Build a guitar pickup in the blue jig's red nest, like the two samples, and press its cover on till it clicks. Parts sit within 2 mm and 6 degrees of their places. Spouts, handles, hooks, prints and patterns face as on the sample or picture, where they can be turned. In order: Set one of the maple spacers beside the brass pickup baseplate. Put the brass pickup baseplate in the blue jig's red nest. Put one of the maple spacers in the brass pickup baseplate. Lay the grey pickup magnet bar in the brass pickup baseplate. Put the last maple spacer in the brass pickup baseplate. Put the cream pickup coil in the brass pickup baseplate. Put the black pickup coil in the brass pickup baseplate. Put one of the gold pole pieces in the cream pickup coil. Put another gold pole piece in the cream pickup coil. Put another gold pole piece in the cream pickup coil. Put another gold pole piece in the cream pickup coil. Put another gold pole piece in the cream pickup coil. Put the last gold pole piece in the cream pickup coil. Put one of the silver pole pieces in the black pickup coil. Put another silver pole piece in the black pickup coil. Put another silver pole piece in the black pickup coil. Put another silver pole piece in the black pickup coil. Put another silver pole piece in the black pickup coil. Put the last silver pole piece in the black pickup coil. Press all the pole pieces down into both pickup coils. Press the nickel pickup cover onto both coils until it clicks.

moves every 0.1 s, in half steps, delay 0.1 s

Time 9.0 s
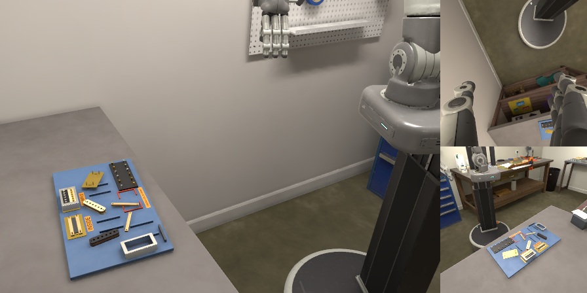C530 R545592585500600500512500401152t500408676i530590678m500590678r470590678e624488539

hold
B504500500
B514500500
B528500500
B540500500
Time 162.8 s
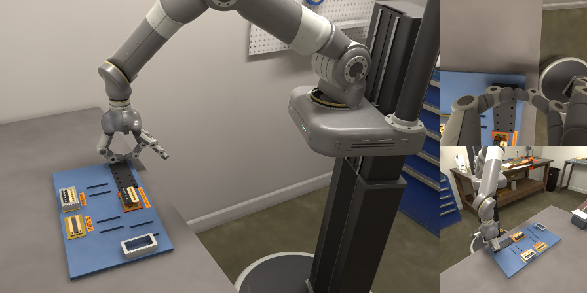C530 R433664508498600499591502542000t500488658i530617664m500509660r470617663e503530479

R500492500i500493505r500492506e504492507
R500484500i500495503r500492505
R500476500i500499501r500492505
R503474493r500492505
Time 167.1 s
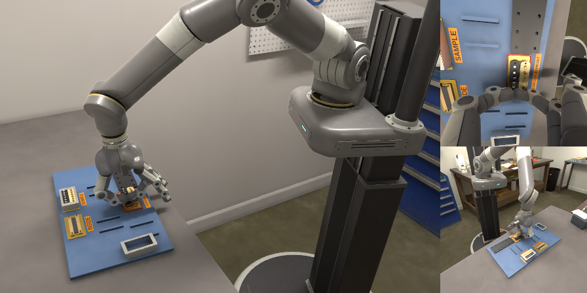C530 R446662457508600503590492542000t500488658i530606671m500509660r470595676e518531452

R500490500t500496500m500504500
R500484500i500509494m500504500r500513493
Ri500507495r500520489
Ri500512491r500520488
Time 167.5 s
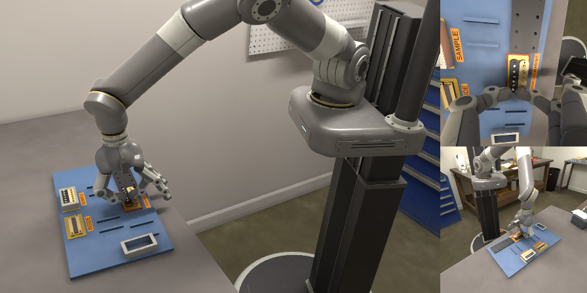C530 R447660457507600503590492542005t500485658i530609670m500513660r470602673e519529452

Ri500508494r500516489
Rr500511492
Rt500505500i500511490m500496500r500507494
R509500504496500511500m500495500r500503497
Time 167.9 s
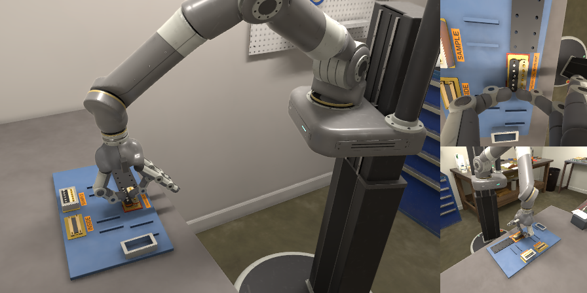C530 R447660457507600503590492542006t500485658i530616665m500514660r470623659e519529452

R518502508490500521500t500505500m500495500
R516508507493500516500t500500499m500499499
R505518503t500502499i500505496m500496498r500502498
R500530498t500504497i500501499m500493496r500499501
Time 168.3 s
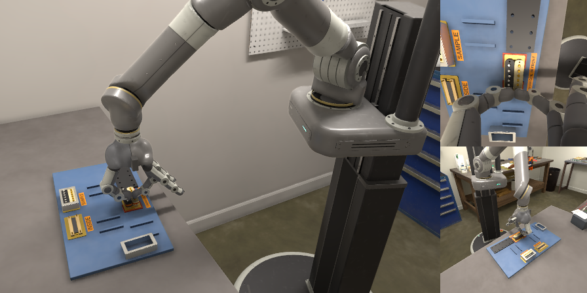C530 R449661458497600499591503542000t500488658i530619662m500510660r470621660e522524454

R500536500t500505498i500496503m500492497r500495504
R502538501500500498500i500492506r500492506
Rt500502501i500494505m500494500r500492506
R502510500i500497502r500492506
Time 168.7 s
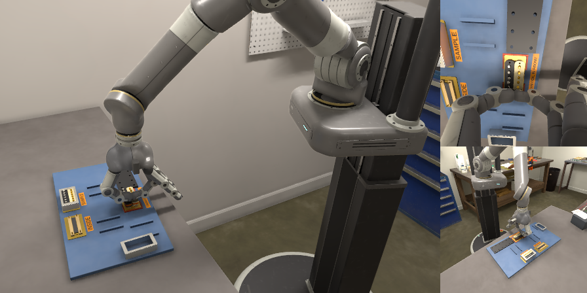C530 R448662458496600498591504542000t500491654i530611668m500508655r470614666e521525454

R502486501t500501502i500499501m500495501r500493505
R498484509t500500501i500497502m500498501r500494504
R493490516t500498501m500501501r500499500
R494504512i500502498r500505497
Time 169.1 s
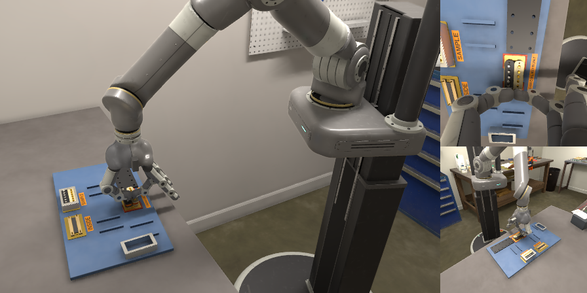C530 R448660459497600499591503542000t500489657i530608670m500508658r470606671e522524455

R497518505t500499500i500506496r500505496
R500528500t500501499m500499499e484512504
R502534500t500502499i500501499m500496498r500500499
R502538500t500503500i500499501m500495499r500494503
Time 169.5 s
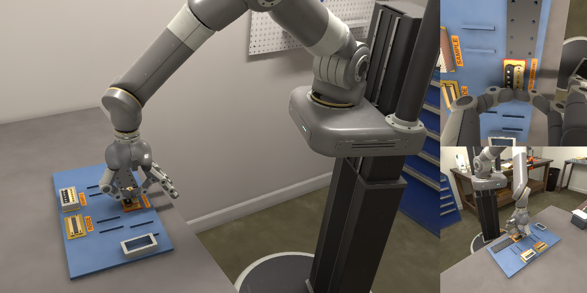C530 R448662460497600499591503542000t500489654i530613667m500509656r470610668e520525455

Ri500497502r500492505
R502508500t500501503i500495503r500492505
R502484501i500496503m500497502r500492504
R498482509t500499502i500493504m500499502r500491504
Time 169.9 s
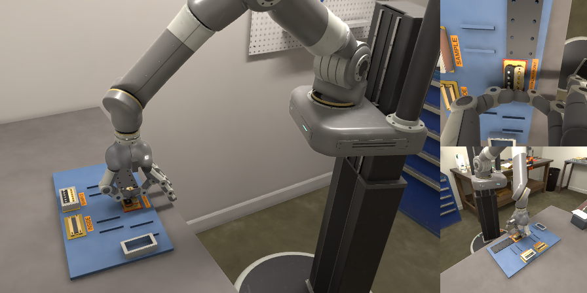C530 R447662460497600499591503542000t500489655i530608670m500508657r470602673e521524455

R495488515t500498501i500497502m500502501r500495502
R495504514t500498501i500503498m500502501r500504498
R497518505i500505497r500509495
R500530500t500502499i500506496m500497498r500510495
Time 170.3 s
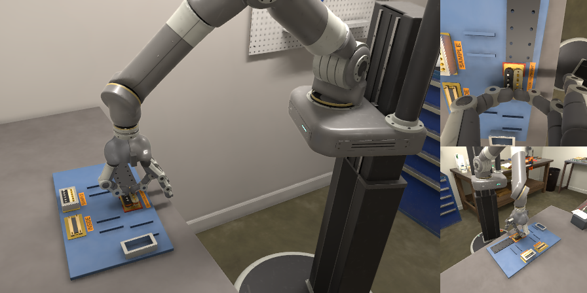C530 R447661463498600499591503542000t500487657i530607671m500510659r470599674e519524457

R502536500t500504499i500503498m500493497r500503499
R504538501t500503501i500499500r500496502
Rt500502502i500497502m500496501r500493504
R504508501t500501503i500496503r500493503
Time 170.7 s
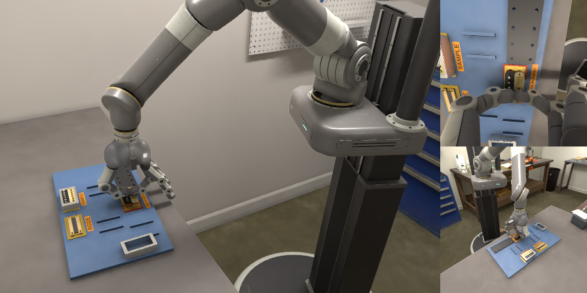C530 R446663462496600498591504542000t500490652i530609669m500508654r470602673e518525456

R504482501i500494503m500497502r500495503
R500478508t500499502i500496503m500500502r500493503
R495486515t500497501i500500499m500502501r500498501
R495506514m500502501r500506497
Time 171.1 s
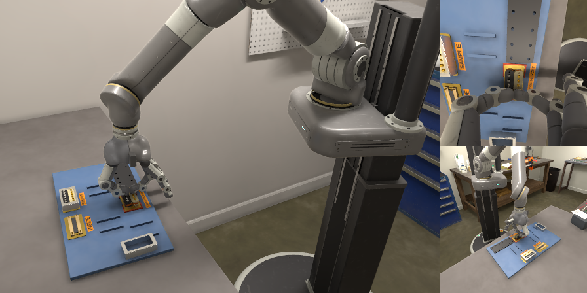C530 R446660464497600499591503542000t500488656i530604672m500509658r470594676e520523457

R497522505t500499501i500504497r500511494
R500532498t500502500i500503498m500497499r500511494
R502538500t500504500i500498501m500493497r500503498
R504540501i500494503m500494498r500496502
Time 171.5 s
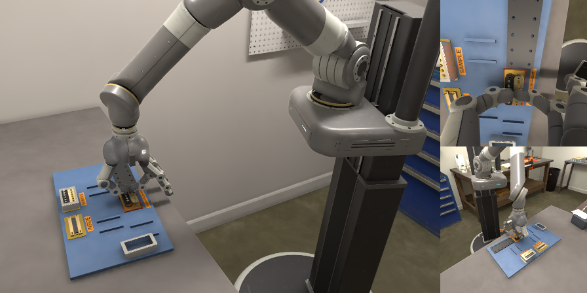C530 R445662465497600499591504542000t500489653i530607670m500509657r470605671e518525457

Ri500493504m500496500r500493504
R507510503t500501503i500493504r500494503
R507486503t500500503i500494503m500498502r500495503
R502482510t500499503i500493503m500500502r500493503
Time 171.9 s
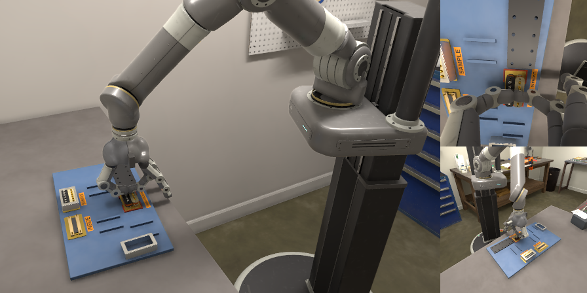C530 R445662465497600499591503542000t500489654i530599675m500507657r470598674e519524457

R495488515t500497502i500497501m500503501r500498501
R495504514t500498502i500529481m500502502r500529481
R497518505t500499502
R500530500m500499501
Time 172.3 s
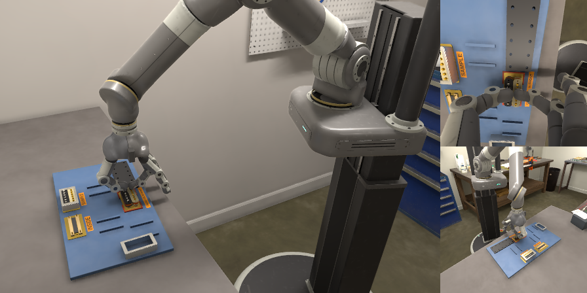C530 R445661467498600499591503542000t500487656i530612667m500510659r470611667e518524458

R501538498t500501501
R501542498m500500503
R501538498t500496503m500504504
R501510498t500495504i500499500m500503504r500499501
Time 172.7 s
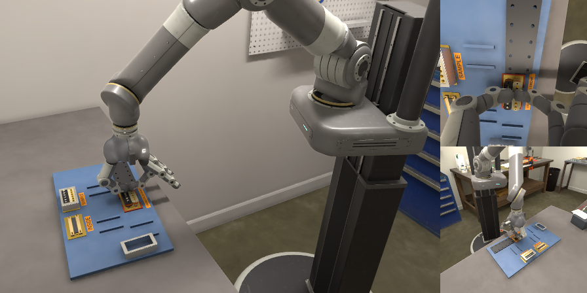C530 R445663467496600499591504542000t500489653i530625657m500509655r470624657e517525458

R500486500t500496503i500496503m500500503r500493506
R496482507t500499501i500493506m500498500
R493488514t500502499i500492506m500496498r500492506
R496504511t500503499i500492506m500496498r500492506
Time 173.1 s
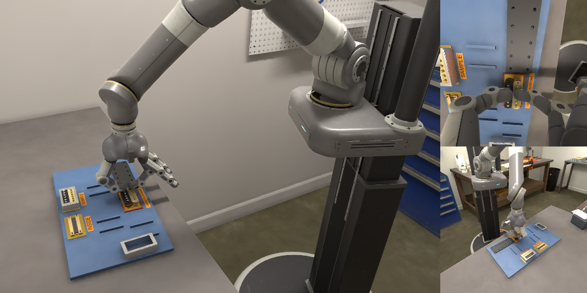C530 R444660468497600499591503542000t500486656i530620661m500509657r470619662e518524459

R499520504i500492506r500492506
R500530500t500501501i500492505m500499501r500492505
R502534500t500499502i500492505m500502502r500492505
R502538501t500500502i500492505m500499501r500493504
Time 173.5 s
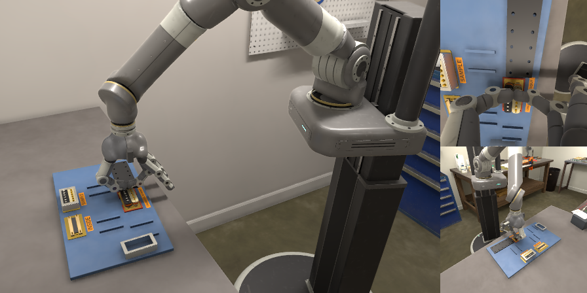C530 R443662469497600499591503542000t500489653i530609669m500508655r470608669e516526459

R502538500i500492505m500498502r500492504
Ri500492504m500499503r500493504
Rr500493503
Rt500499503i500495502r500495503
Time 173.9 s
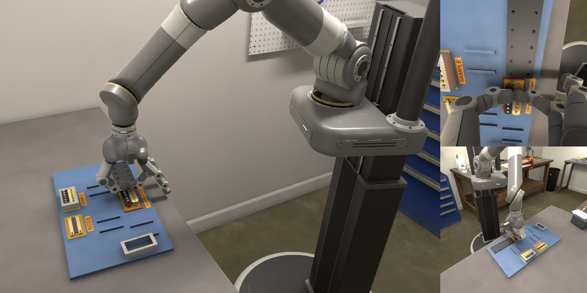C530 R443663469496600499591504542000t500489652i530599674m500508653r470600674e516526459

R504534501t500498504i500497502r500496502
Ri500497501m500500504
Rt500498504
Rm500501504
Rt500497504
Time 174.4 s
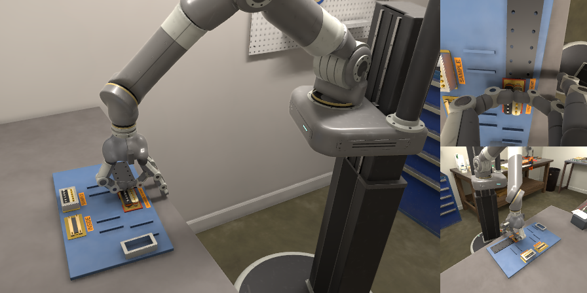C530 R443663469496600499591504542000t500488651i530594676m500507652r470595676e516526459

Rm500502504
hold
Rt500497505
hold
Rm500503505
Rt500496505
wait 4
Rm500504506
hold
Rt500496506
hold
Rt500495505
hold
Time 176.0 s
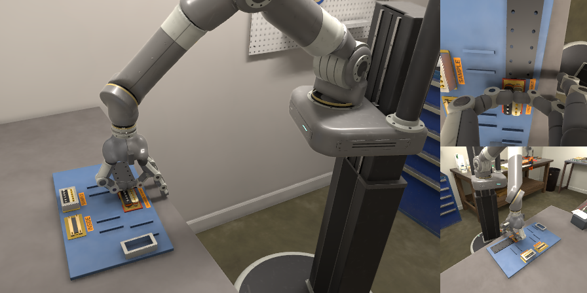C530 R443663469496600499591504542000t500488650i530594676m500507651r470595676e516526459

hold
hold
Rm500505506
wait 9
R502502501m500505506
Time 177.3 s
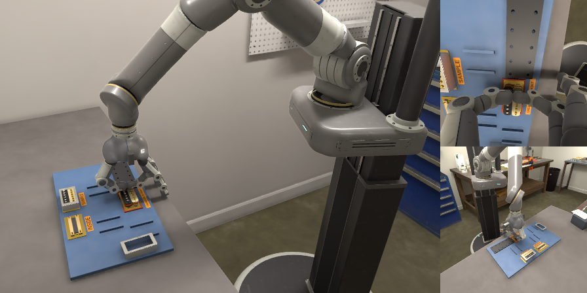C530 R443664469496600499591504542000t500487649i530594676m500507651r470595676e516526459

R502476501t500491506i500507497m500510508r500506497
R500464500t500483507i500519490m500519507r500517491
R501462498t500480504i500523486m500523504r500521487
R504478491500494500500t500483504i500519487r500518488
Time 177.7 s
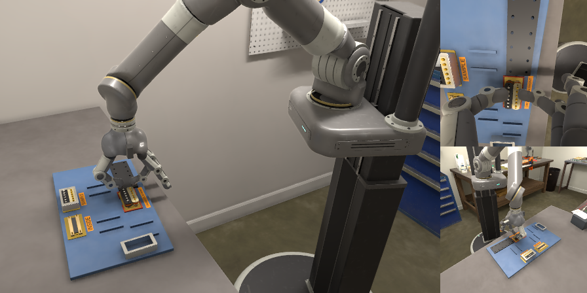C530 R444657469497600499591503542029t500472657i530611668m500525659r470610669e519523460

R504492483500484500500t500491502i500513490m500509501r500514489
R510498465501468498500i500508494r500509492
R515498449501452498500t500500499m500499500e507492503
R520498436501440498500m500499500
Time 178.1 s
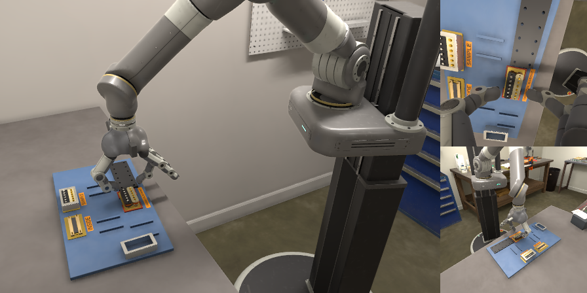C530 R446656462499600499578502562047t500464658i530625657m500534660r470623658e520521460

R521498431501434498500t500501500
R522500427502432500500t500501500m500499500r500501500
R523500425502432500500t500501500
R525500424501432498500t500501500
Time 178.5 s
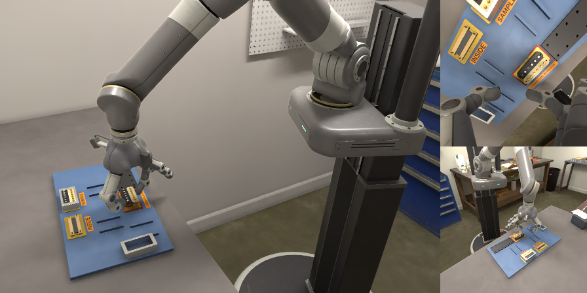C530 R451655446500600500537500593045t500465658i530625657m500533660r470626656e523520457

R524502427501430498500t500501500m500499500
R524504427502430500500t500502500
R524504427502434501500t500501500
R521504433502440501500
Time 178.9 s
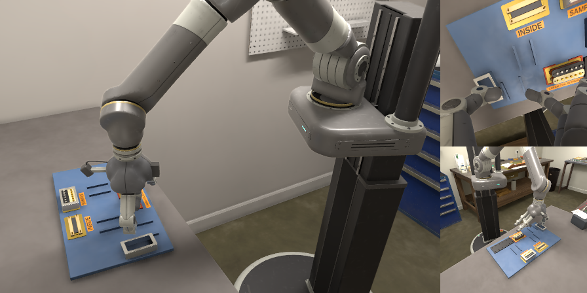C530 R456656429499600503484497599043t500466658i530625657m500532660r470625657e525520454

R518508444502448500500
R513510460500464500500
R507510476500478500500
R504508491
